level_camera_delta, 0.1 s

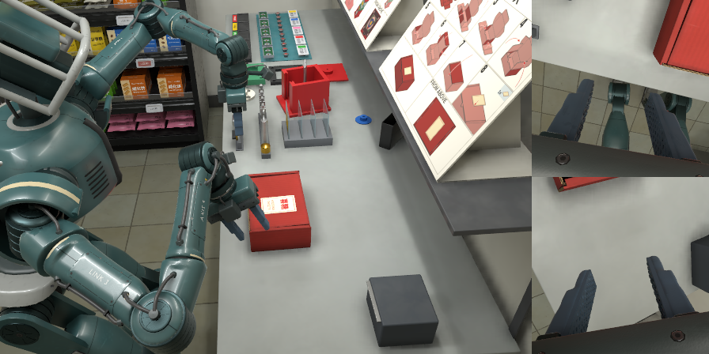R -56 729 742, 42 90 4, 90 -43 7, 50. L -98 698 1101, 0 100 0, 8 0 -100, 50. Base. Camera 889, -2 62 78, 100 4 0

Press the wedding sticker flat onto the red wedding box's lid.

done
